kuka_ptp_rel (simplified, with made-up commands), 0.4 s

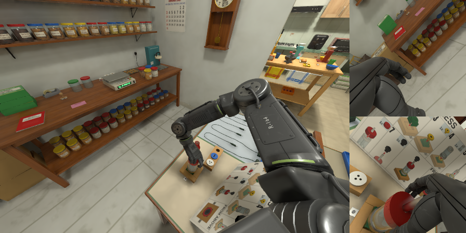R joints 101 34 -135 99 117 -80 -151, 393 -230 134, 2 0 -100, -94 -35 -2, 66, tips 12 0 105, 20 79 105, 5 79 105, -8 34 55, -18 33 50. L joints 107 112 -96 128 66 -73 42, 366 481 317, 0 0 -100, -91 -41 0, 56, tips 13 -5 105, 20 -73 105, 5 -74 105, -8 -34 55, -18 -33 50. Torso joints 806. Base. Camera 133 -28 686, 72 -27 -65, -35 -94 0

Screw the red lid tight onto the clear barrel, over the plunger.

R: PTP_REL {A1 5.31, A2 -6.48, A3 -7.11, A4 7.88, A5 -10.50, A6 4.04, A7 -12.95}
R: GRIP(56.2)
R: SET_thumb({thumb_x 0.7, thumb_y 5.5, thumb_z 0.0})
R: SET_index({index_x 0.0, index_y -6.5, index_z 0.0})
R: SET_middle({middle_x 0.0, middle_y -5.9, middle_z 0.0})
L: PTP_REL {A1 0.02, A2 -0.07, A3 0.06, A4 -0.04, A5 0.05, A6 -0.08, A7 -0.01}
L: GRIP(56.4)
